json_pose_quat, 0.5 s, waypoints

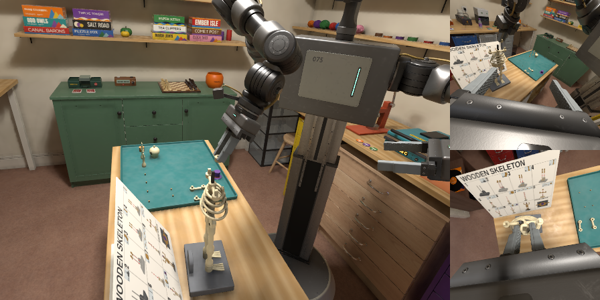R 623 -182 399, 34 -32 -89, -69 -72 0, 19. L 526 184 467, -13 -95 -27, -99 13 0, 110. Base. Camera 1179 77 726, -81 -36 -45, -44 89 8
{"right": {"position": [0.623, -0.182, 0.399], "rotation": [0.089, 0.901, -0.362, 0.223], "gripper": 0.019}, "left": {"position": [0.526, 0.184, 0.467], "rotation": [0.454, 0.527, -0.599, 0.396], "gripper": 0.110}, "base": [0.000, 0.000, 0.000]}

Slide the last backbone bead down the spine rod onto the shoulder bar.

{"right": {"position": [0.625, -0.169, 0.388], "rotation": [0.088, 0.904, -0.355, 0.223], "gripper": 0.010}, "left": {"position": [0.526, 0.183, 0.467]}}
